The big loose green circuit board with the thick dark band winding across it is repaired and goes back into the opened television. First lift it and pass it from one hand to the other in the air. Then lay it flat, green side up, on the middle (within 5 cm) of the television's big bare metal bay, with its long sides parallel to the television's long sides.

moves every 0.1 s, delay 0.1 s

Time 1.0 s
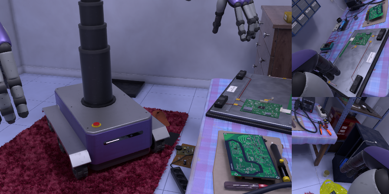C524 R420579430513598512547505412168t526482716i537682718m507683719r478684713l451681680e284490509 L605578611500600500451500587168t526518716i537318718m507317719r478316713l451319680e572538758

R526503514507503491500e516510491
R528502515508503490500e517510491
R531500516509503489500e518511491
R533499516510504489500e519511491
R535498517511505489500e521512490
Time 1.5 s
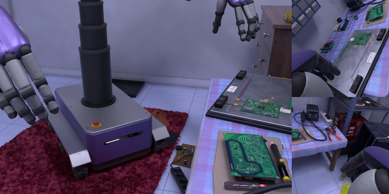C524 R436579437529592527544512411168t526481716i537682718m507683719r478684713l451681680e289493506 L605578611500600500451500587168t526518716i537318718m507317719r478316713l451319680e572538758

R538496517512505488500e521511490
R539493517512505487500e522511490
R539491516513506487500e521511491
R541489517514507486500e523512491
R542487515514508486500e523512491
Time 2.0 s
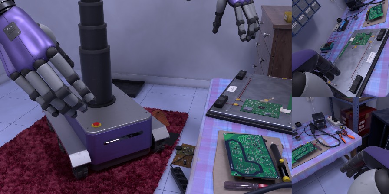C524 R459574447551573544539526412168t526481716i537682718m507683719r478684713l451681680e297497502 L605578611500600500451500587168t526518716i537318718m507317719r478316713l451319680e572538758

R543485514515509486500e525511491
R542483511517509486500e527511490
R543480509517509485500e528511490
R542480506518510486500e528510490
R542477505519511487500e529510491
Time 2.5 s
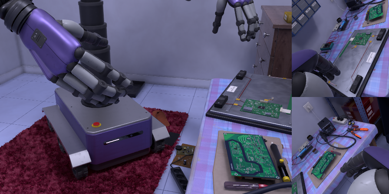C524 R484562453574540554536545418168t526481716i537682718m507683719r478684713l451681680e308501498 L605578611500600500451500587168t526518716i537318718m507317719r478316713l451319680e572538758

R541475501520512487500e529509491
R540476498521513487500e530508491
R539478494521513488500e531507491
R537478490522513488500e533506491
R535480487523514489500e534505490
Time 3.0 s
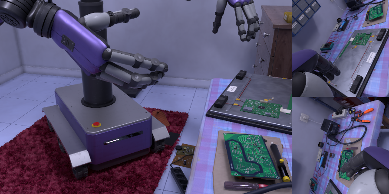C524 R509545449590496544534569437168t526481716i537682718m507683719r478684713l451681680e321505495 L605578611500600500451500587168t526518716i537318718m507317719r478316713l451319680e572538759

R534482484524514489500e534504491
R532484481524514490500e535502490
R530487478524515491500e535500491
R528492476525516492500e536497490
R527495475526516492500e537496491
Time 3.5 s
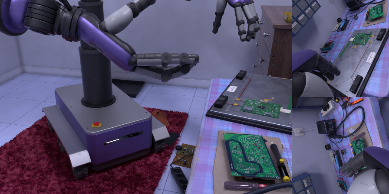C524 R525536437593466515537584461168t526481716i537682718m507683719r478684713l451681680e335509492 L605578611500600500451500587168t526518716i537318718m507317719r478316713l451319680e572538759

R525501474526515493500e538494490
R523505474526515494500e538493491
R521510474527516495500
R519513475527516496500
R518518477527516497500
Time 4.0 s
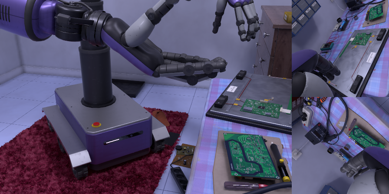C524 R537538419585456471544590494168t526481716i537682718m507683719r478684713l451681680e351510490 L605578611500600500451500587168t526518716i537318718m507317719r478316713l451319680e572538759

R516523478527516497500
R514526482527516498500
R511529485527516498500
R509529486526516499500e541485495
R508530488526516499500e542485496
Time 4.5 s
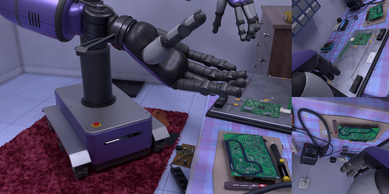C524 R542553406568474431553582522168t526481716i537682718m507683719r478684713l451681680e367509490 L605578611500600500451500587168t526518716i537318718m507317719r478316713l451319680e572538759

R506530489526516499500e542482496
R505529491526516498500e542481496
R503525491525517497500e542480497
R502522492525517497500e542479498 L499501501
R502518494524516497500
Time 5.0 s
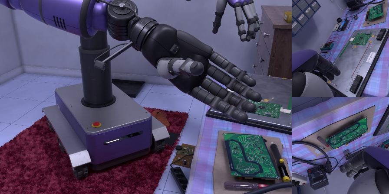C524 R543569397541507409568564536168t526481716i537682718m507683719r478684713l451681680e383505490 L605578611500600500451500587168t526518716i537318718m507317719r478316713l451319680e572538759

R502515496524516496500
R501514498524516496500e539480502
R502511500523516495500e539480503
R502508503522516495500e537482505
R504505507522515494500e536485507
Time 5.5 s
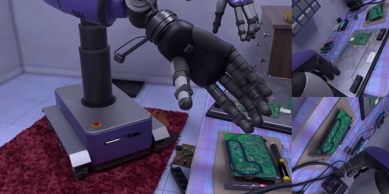C524 R543578395515543411585541534168t526481716i537682718m507683719r478684713l451681680e397498490 L605578611500600500451500587168t526518716i537318718m507317719r478316713l451319680e572538759

R505504510521514494500e535487508
R506502513521514494500e535489510
R507501516520514494500e535491511
R509498517519513494500e534491512
R510497520518512494500e533492512
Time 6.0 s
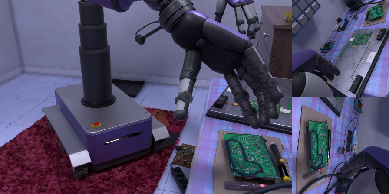C524 R546581402499573432596520521168t526481716i537682718m507683719r478684713l451681680e409491492 L605578611500600500451500587168t526518716i537318718m507317719r478316713l451319680e572537759

R511495521518512495500e532491514
R512493522517511495500e533492514
R513491522516510495500e533493515
R513489522514510495500e532493515
R513487521513509496500e533491517
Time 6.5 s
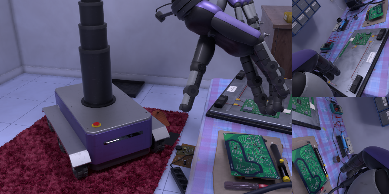C524 R553579414496591459600507504168t526481716i537682718m507683719r478684713l451681680e418485495 L605578611500600500451500587168t526518716i537318718m507317719r478316713l451319680e572538758

R514487521512507496500e534491518
R514486519511507497500e534490520
R513485517509506497500e534491519
R511484515507505498500e533491519
R510483514505504498500e532492519
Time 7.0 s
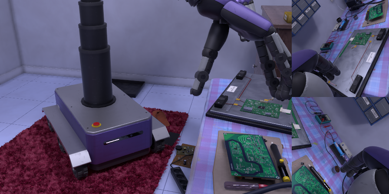C524 R562573425497598479600502493168t526481716i537682718m507683719r478684713l451681680e426479498 L605578611500600500451500587168t526518716i537318718m507317719r478316713l451319680e572538758

R508484511504504499500e531492520
R507485510503503499500e531493520
R506487508502502499500e529494520
R505487507501502499500e527494519
R503487507
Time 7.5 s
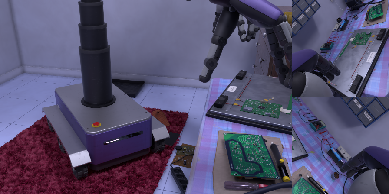C524 R567567428497599486599501488168t526481716i537682718m507683719r478684713l451681680e432473501 L605578611500600500451500587168t526518716i537318718m507317719r478316713l451319680e572538758

R502489507500501499500
R500491505500501499500
R499493505
R498493505500501500500
hold
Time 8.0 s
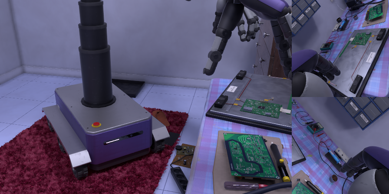C524 R569563430497599487599501486168t526481716i537682718m507683719r478684713l451681680e434471502 L605578611500600500451500587168t526518716i537318718m507317719r478316713l451319680e572538758

R497497504
hold
R496498504
hold
hold
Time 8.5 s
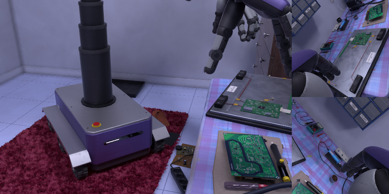C524 R570563430497599487599501486168t526481716i537682718m507683719r478684713l451681680e434471502 L605578611500600500451500587168t526518716i537318718m507317719r478316713l451319680e572538758

hold
hold
hold
R495498504
hold
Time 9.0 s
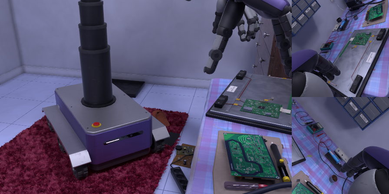C524 R569563430497599487599501486168t526481716i537682718m507683719r478684713l451681680e434471502 L605578611500600500451500587168t526518716i537318718m507317719r478316713l451319680e572538758

hold
R496497504
Rt500505501i500495501m500494500r500494500l500496502 L500501500t500495501i500505501m500506500r500506500l500504502
Rt500511501i500488501m500488500r500488500l500491505 L500500498t500489501i500512501m500512500r500512500l500509505
Rt500512501i500486501m500488500r500488500l500493504 L501498493499499500500t500488501i500514501m500512500r500512500l500507504
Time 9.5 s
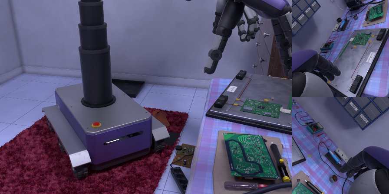C524 R569563430497599487599501486162t527487717i537675720m507677719r478677713l451676682e434471502 L605578610500600500451500587162t526512717i537325720m507324719r478323713l451324682e573538758

Rt500513500i500489500m500488500r500488500l501495503 L503495483499497501500t500487500i500511500m500512500r500512500l501505503
Ri500495500m500498500r500494500l501495502 L505492473498495502500t500498501i500499500m500501500r500506500l501505503e529509460
R496498503t500509501i500497500m500497500r500494500l501493503 L507489464498494502500t500489501i500504500m500503500r500506500l500506503e537506452
Rt500504500i500497500m500495500r500496500l500498501 L508487460497494502500t500496500i500503500m500505500l500501500e534507448
Ri500496500m500495500r500496500l499499500 L508485458496494502500t500499499i500503500m500505500l500503501e539498450
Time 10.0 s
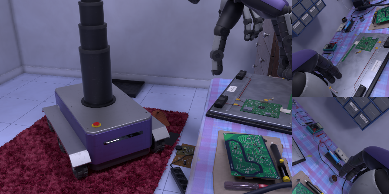C524 R569563430498599486599501486135t527503718i537663720m507666719r478664713l453664688e433471501 L608573594497600499443499582135t527497719i537336720m507334719r478336713l451333687e585541740

R496497503500500500500m500495500l499500500 L508485457495494502500t500500499i500501500m500501500e541490453
Rt500509501i500496500 L510485456495493501500t500501500i500499500m500501500l500502501e530498450
Rt499500500i500499500 L509485456494493502500t500495501i500501500m500502500
L507485454494493502500t500501500i500501500m500501500
L508485453494493502500t500494500m500501500
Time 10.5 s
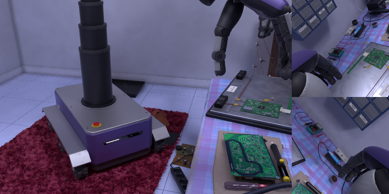C524 R569563430498599486599500486128t526505718i536659720m507661719r478662713l452664688e432472501 L613566570493600494432500573133t527497718i537337720m507338719r478336713l451335687e598542714

Rt500498500i500501500 L508485451494493502500t500488500i500504500m500502500
L509484451494493502500t500502500i500501500m499500500
L509484451494493501500m500499500
L508484451494492501500m500499500
R495497504500501500500 L507485452494492501500
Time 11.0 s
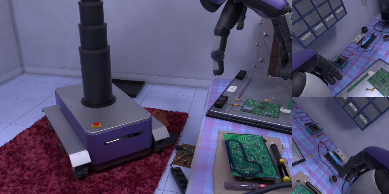C524 R569563430498599486599500486131t526503718i536660720m507661719r478662713l452664688e433471501 L618556540489598487421499562133t526498718i537338720m507338719r478336713l451335687e598546682

L507486456494493501500
L505489465495494500500
L504492476496496499500
L501496487496498499500
R497497503 L500499495
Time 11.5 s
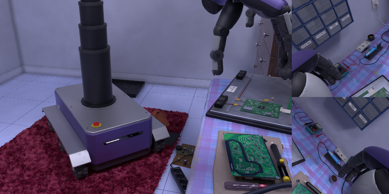C524 R569563430498599487599500486131t526503718i536660720m507661719r478662713l452664688e432471500 L621552526488598483417499556134t526498718i537338720m507338719r478336713l451335687e596544664

R497497503
hold
hold
hold
hold
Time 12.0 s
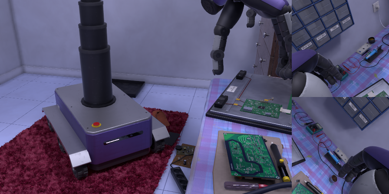C524 R569563430498599487599500486131t526503718i536660720m507661719r478662713l452664688e433471501 L621552525489597481417501555134t526498718i537338720m507338719r478336713l451335687e595545665

hold
hold
L499501502
hold
hold
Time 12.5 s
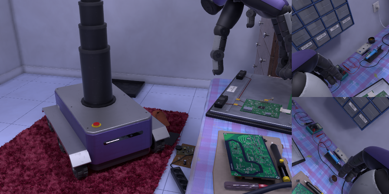C524 R569563430498599487599500486131t526503718i536660720m507661719r478662713l452664688e432471501 L620552526489597481417501555134t526498718i537338720m507338719r478336713l451335687e595546665

hold
R497499503 L499502501
R497504504e518514515 L499507501e497505489
R496511504e516525513 L499513501e495515487
R495520504e515533511 L499520501e493522486
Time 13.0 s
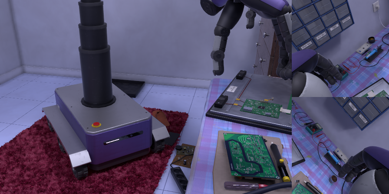C524 R569565430498599487599500485131t526503718i537660720m507661719r478662713l452664688e432476501 L620555526489597481417501555134t526498718i537338720m507338719r478336713l451335687e594549665

R496525503e517535513 L499524500500499500500e492525486
R497528504e520535515 L499527501e492526488
R498524503e520531513 L500524501500500500500e494524488
R498522503e518527511 L500522501e496523488
R498519503e517524509 L499520500e497522487
